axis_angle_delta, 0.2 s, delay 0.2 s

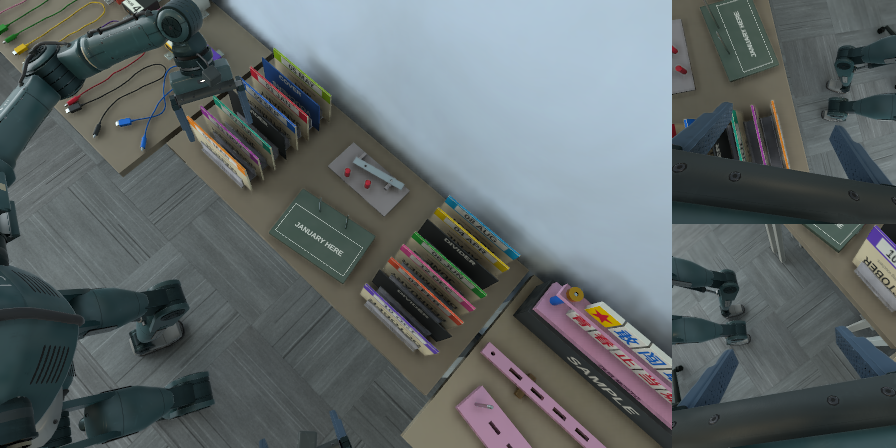R 441 -298 1018, 2 51 -86, 100 -1 1, 110. L 481 299 1013, 0 -50 -87, -100 -1 0, 110. Base. Camera 497 -223 1807, 15 29 -95, 93 -36 4

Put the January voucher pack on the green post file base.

right position: 0.0 0.0 -2.0; rotation: 0.60 -0.61 -0.52 0.1
left position: 0.0 0.0 -2.1
